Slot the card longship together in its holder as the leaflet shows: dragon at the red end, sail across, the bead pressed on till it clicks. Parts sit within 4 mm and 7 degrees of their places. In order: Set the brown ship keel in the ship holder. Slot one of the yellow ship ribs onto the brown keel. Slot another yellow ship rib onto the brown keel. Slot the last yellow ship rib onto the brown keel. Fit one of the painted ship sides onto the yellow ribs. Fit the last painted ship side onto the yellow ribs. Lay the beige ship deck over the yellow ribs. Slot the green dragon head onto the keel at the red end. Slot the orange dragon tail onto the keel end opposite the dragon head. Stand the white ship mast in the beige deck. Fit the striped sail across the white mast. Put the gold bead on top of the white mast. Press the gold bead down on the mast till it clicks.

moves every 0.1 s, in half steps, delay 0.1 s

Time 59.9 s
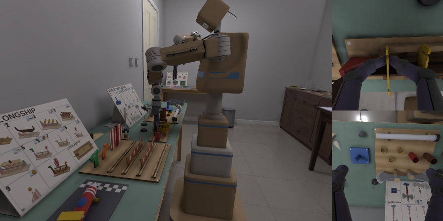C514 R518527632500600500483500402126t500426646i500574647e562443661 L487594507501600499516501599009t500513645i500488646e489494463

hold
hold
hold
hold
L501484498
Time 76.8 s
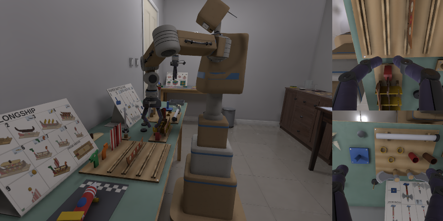C514 R518527631500600500483500402126t500426646i500574647e562443661 L482575460503600500401502517017t500517646i500483646e503479419

L469524399499500504500
L470524403
L472524413e523504480
L478520428497500503500
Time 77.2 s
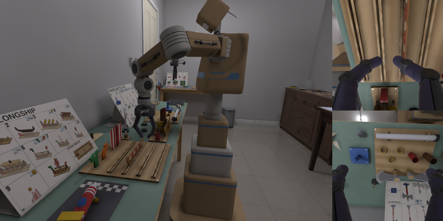C514 R518527631500600500483500402126t500426646i500574647e562443661 L475581440501600501401501516017t500517646i500483646e510481412

L484512452
L492508469
L498502487500500503500
hold
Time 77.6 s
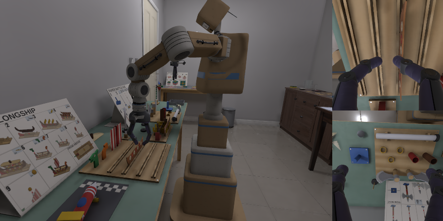C514 R518527631500600500483500402126t500426646i500574647e562443661 L472584433500600500401500516017t500517646i500483646e511482410

L502496501
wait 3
L503496503
L502496504
hold
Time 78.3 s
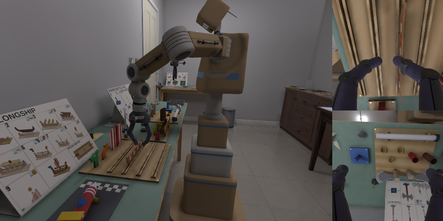C514 R518527631500600500483500402126t500426646i500574647e562443661 L472583433499600500401499516017t500517646i500483646e511482410

hold
hold
L496506502
L486516504
L472526508
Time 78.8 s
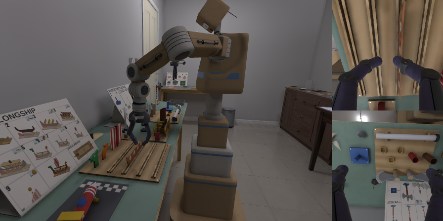C514 R518527631500600500483500402126t500426646i500574647e562443661 L471585433499600500401499516017t500517646i500483646e509483412

L464530508
L472534505498500499500
L487538502
L499532502
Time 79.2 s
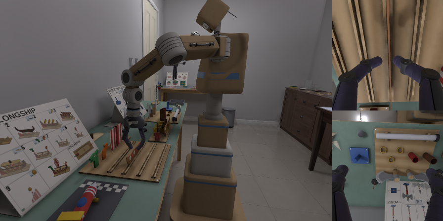C514 R518527631500600500483500401126t500426646i500574647e562443661 L465592435501600499401501516017t500517646i500483646e504488419

L502520501
L503510500
hold
hold
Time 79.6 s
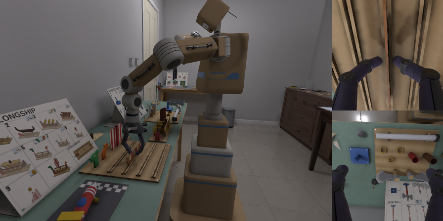C514 R518527631500600500483500402126t500426646i500574647e562443661 L465596435500600499401501516017t500517646i500483646e503490420

Lt500496500i500504500
hold
Lt500496500i500504500
Lt500496500i500505500
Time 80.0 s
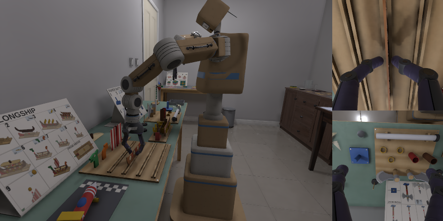C514 R518527631500600500483500402126t500426646i500574647e562443661 L465596435500600499401500516010t500513646i500487646e503490420

Lt500496500
Lt500496500i500505500
Lt500496500i500505500
Lt500496500i500505500
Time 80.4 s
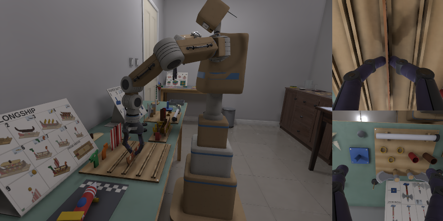C514 R518527631500600500483500402126t500426646i500574647e562443661 L465596435500600499401500516001t500509646i500491647e503490420

Lt500497499i500506498
Lt500488493i500519489
Lt500479488i500531480
Lt500477486i500533477
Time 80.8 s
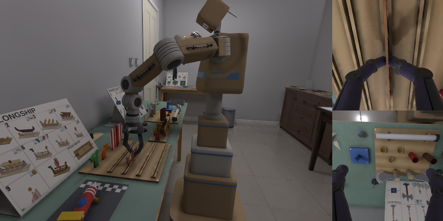C514 R518527631500600500483500402126t500426646i500574647e562443661 L465596435500600499401500516000t500507645i500493646e503490420

Lt500477486i500533478
hold
hold
L502484501t500478487
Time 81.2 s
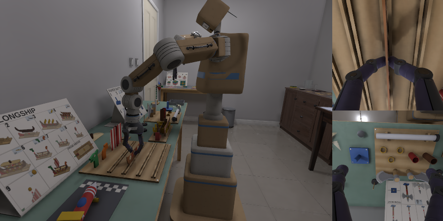C514 R518527631500600500483500402126t500426646i500574647e562443661 L465596435500600499401500516000t500506645i500493646e503490420

L503468508
L508456531
L515452556
L520454581
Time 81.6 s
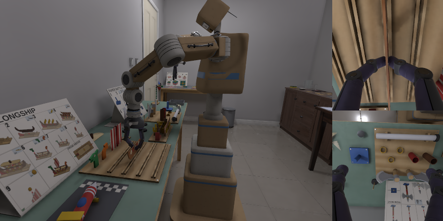C514 R518527631500600500483500402126t500426646i500574647e562443661 L466589441500600499401500516000t500506645i500493646e504486419

L522460596501500498500e474482530
L523466602e470482540
L524470603
L526476604
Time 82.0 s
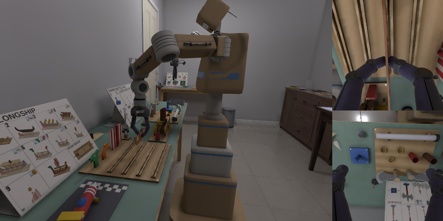C514 R518527631500600500483500401126t500426646i500574647e562443661 L471582461500600500401500516000t500506645i500493646e499482425

L527480606
L526480604
L524484603
L524486603501500498500
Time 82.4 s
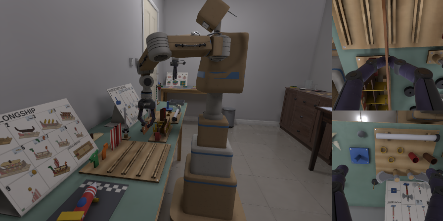C514 R518527631500600500483500402126t500426646i500574647e562443661 L477578483501600500401501516000t500506645i500493646e492483439

L524490603e474496588
L525494606e478500595
L524498603501502498500
L522504593
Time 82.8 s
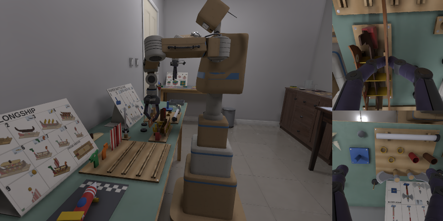C514 R518527632500600500483500402126t500426646i500574647e562443661 L482577505502600500401502517000t500506645i500494646e488483458

L520514575
L513516546
L507518522
L503510505
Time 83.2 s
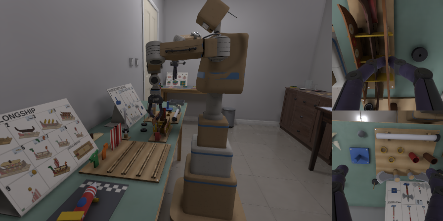C514 R518527632500600500483500402126t500426646i500574647e562443661 L485581517502600500402502517000t500506645i500494646e488487470

hold
hold
hold
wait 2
L500498494
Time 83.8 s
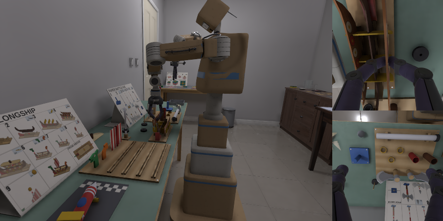C514 R518527632500600500483500402126t500426646i500574647e562443661 L485582517502600500402502517000t500506645i500494646e488487470

L501498493
hold
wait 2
L504500498
L504502498500498497500
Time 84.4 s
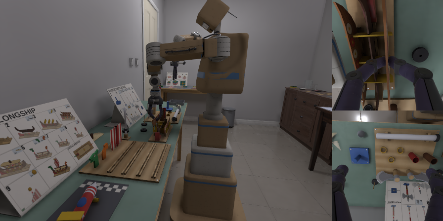C514 R518527632500600500483500402126t500426646i500574647e562443661 L485582516502600500402502517000t500506645i500494646e488488469

L504506495
L503508497
L503508497
L501508498
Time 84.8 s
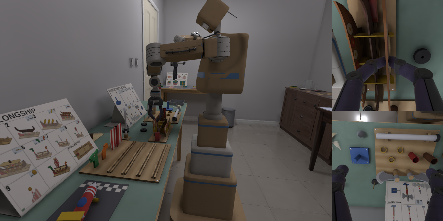C514 R518527632500600500483500402126t500426646i500574647e562443661 L485584516503600500401503516000t500506645i500494646e489489470

L503508497
L503508497
L503508497
L501508498
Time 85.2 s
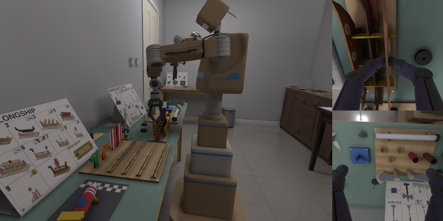C514 R518527632500600500483500402126t500426646i500574647e562443661 L485586516503600500401503516000t500506645i500494646e489490470

L501508498
L501508498
L501508498
L501508498
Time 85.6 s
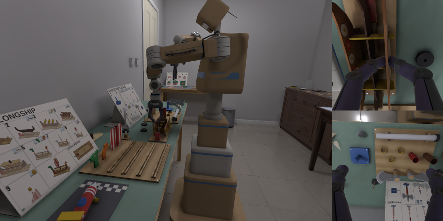C514 R518527632500600500483500402126t500426646i500574647e562443661 L485588516503600500401503516000t500506645i500494646e489492470

L501508496
L503508497
L503508497
L501508498
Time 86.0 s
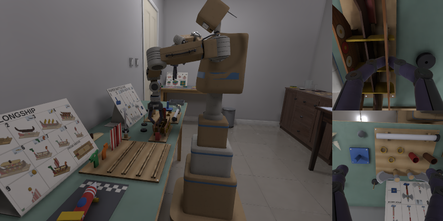C514 R518527632500600500483500402126t500426646i500574647e562443661 L485590516503600500401503516000t500506645i500494646e489493471

L501506498
hold
hold
Lt500483491i500526485
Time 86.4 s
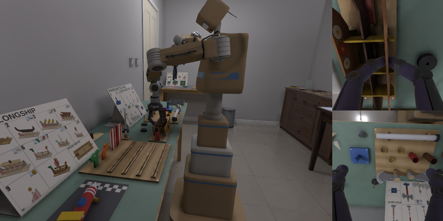C514 R518527632500600500483500402126t500426646i500574647e562443661 L485591516503600500401503516000t500506645i500493646e489494471

Lt500494497i500510496
Lt500501500i500499500
Lt500503500i500497500
Lt500505500i500495500
Lt500507500i500493500
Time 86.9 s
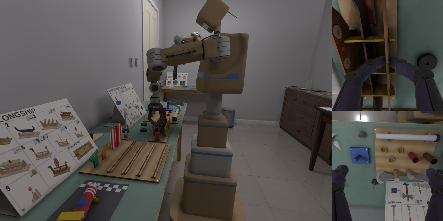C514 R518527632500600500483500402126t500426646i500574647e562443661 L485591516503600500401503516002t500509645i500491646e489494471

hold
Lt500504501
hold
hold
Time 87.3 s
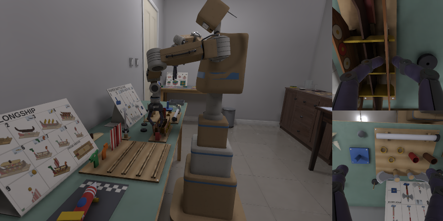C514 R518527632500600500483500401126t500426646i500574647e562443661 L485592516503600500401503516015t500516646i500485646e489494471

L501484498
L501468496
L501446487500498500500
L500430476500496500500
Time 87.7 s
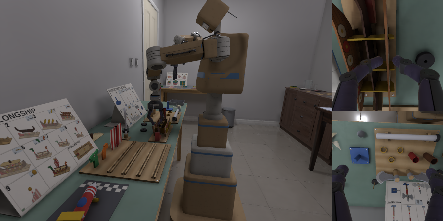C514 R518527632500600500483500402126t500426646i500574647e562443661 L485586515503600500401503516015t500516646i500485646e489490469

L497426452500490500500e494446452
L493436425500484500500e499438431
L492454406499480502500e505452417
L493472396498478499500e515472410
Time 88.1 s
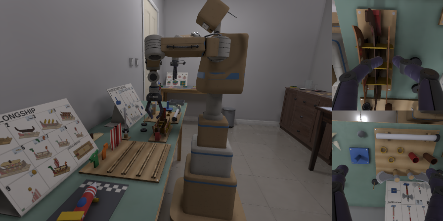C514 R518527632500600500483500402126t500426646i500574647e562443661 L483573502502600500400502506015t500516646i500484646e488479454

L493488396498478499500e521486412
L491494397499478502500e526496412
L493500404499480502500e530500423
L494502418500484500500
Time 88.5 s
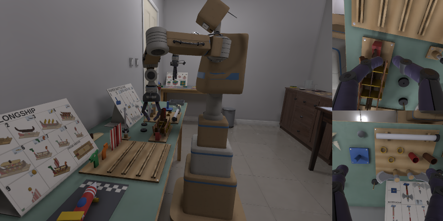C514 R518527631500600500483500402126t500426646i500574647e562444661 L481572481502600500401502490015t500516646i500484646e494477435

L496502444498490499500
L498502466497492500500
L502500486
hold
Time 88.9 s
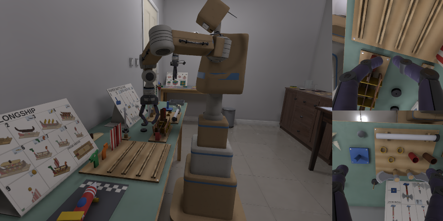C514 R518527631500600500483500402126t500426646i500574647e562443661 L480572472502600500401502484015t500516646i500484646e497477429

hold
hold
L500498500
hold
B499501495
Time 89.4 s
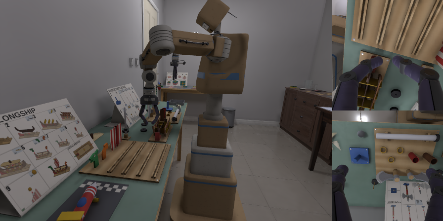C514 R518527631500600500483500401126t500426646i500574647e562443661 L480572472502600499401502484015t500516646i500484646e496478429

B497504487
B495506477
B493509468
B491511460
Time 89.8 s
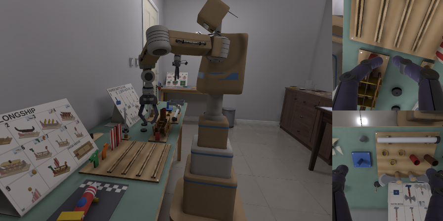C514 R526527632500600500477500403126t500426646i500574647e572443659 L478572476502600499401502490015t500516646i500484646e492478432

B489514451
B488516444
B486518435
B485519431
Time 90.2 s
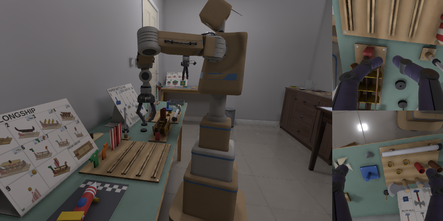C514 R546527632500600500462500408126t500426646i500574647e595443651 L474572485501600499400502506015t500516646i500484646e481477440

B484522424
B484523421
B483524417
B482524415
